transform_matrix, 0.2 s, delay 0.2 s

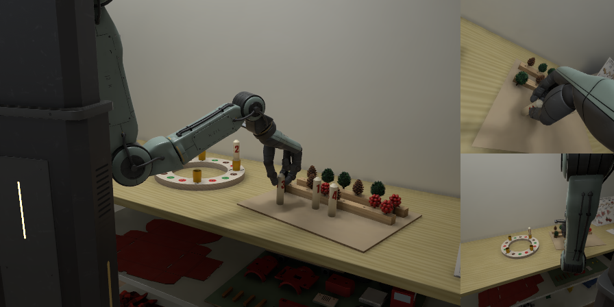R 448 -364 85, 2 -2 -100, 73 -68 3, 13, tips 20 38 148, 30 68 150, 8 72 150, -13 49 78. Base. Camera -813 -559 506, 93 26 -26, 27 -96 1
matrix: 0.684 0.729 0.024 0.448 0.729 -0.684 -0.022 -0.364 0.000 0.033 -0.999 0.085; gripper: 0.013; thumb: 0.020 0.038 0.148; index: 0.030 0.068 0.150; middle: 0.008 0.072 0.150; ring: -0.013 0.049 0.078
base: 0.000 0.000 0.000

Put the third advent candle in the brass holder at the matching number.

matrix: 0.684 0.729 0.024 0.448 0.729 -0.684 -0.022 -0.363 0.000 0.033 -0.999 0.099; gripper: 0.000; thumb: 0.021 0.052 0.144; index: 0.029 0.063 0.147; middle: 0.008 0.064 0.147; ring: -0.013 0.049 0.073
